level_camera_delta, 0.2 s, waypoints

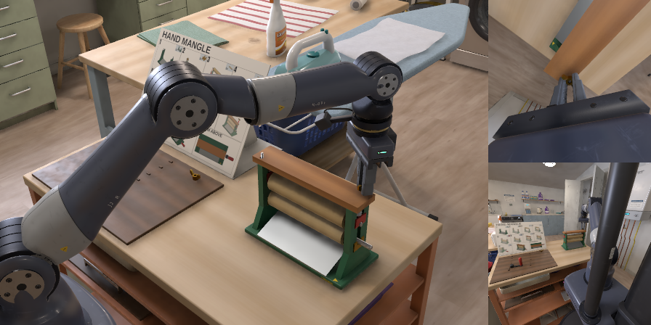R 202 655 913, -1 100 -1, -20 1 98, 13. Base. Camera 860, -2 55 84, 100 4 0

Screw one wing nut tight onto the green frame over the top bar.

R500500501500544499488 B500500500
